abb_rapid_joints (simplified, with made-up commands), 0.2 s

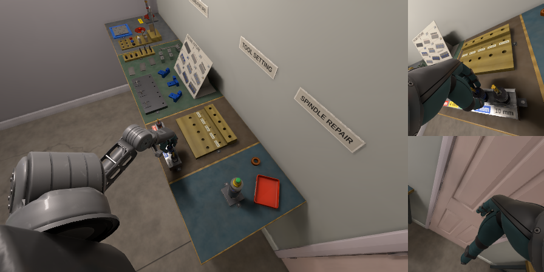R joints -1 70 49 135 85 -107 31, 344 -400 484, 0 0 -100, 100 0 0, 96, tips 15 -12 123, 21 106 124, 4 106 125, -13 107 122. L joints -41 4 42 130 27 -60 4, 245 510 68, 0 0 -100, -86 -51 0, 28, tips 15 -26 124, 24 -68 125, 6 -68 125, -10 -40 66. Torso joints 688. Base. Head 63 56. Camera 192 64 782, 25 50 -83, 89 -45 0
T_ROB_R: MoveAbsJ [-0.9,70.1,48.8,135.3,85.3,-107.4,30.8], v10, fine, tool0;
T_ROB_R: g_MoveTo 96.0;
T_ROB_R: Set_thumb [15.0,-12.0,123.1];
T_ROB_R: Set_index [21.1,105.6,124.2];
T_ROB_R: Set_middle [3.9,106.3,125.3];
T_ROB_R: Set_ring [-12.5,106.7,121.6];
T_ROB_L: MoveAbsJ [-41.5,4.1,41.5,129.9,26.6,-60.5,3.7], v10, fine, tool0;
T_ROB_L: g_MoveTo 27.6;
T_ROB_L: Set_thumb [15.2,-25.6,124.3];
T_ROB_L: Set_index [23.7,-68.2,125.4];
T_ROB_L: Set_middle [6.3,-68.1,125.5];
T_ROB_L: Set_ring [-9.7,-40.3,65.9];
Set_torso [688.3];
Set_base [0.0,0.0,0.0];
Set_head [63.3,55.9];

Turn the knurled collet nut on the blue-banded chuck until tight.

T_ROB_R: MoveAbsJ [-0.9,70.0,48.8,135.4,85.3,-107.5,30.8], v10, fine, tool0;
T_ROB_L: MoveAbsJ [-35.5,-1.5,36.6,132.3,1.6,-69.1,30.2], v150, fine, tool0;
T_ROB_L: g_MoveTo 17.8;
T_ROB_L: Set_thumb [15.2,-30.2,124.3];
T_ROB_L: Set_index [23.7,-63.7,125.4];
T_ROB_L: Set_middle [6.3,-62.7,125.6];
T_ROB_L: Set_ring [-9.8,-40.3,66.5];
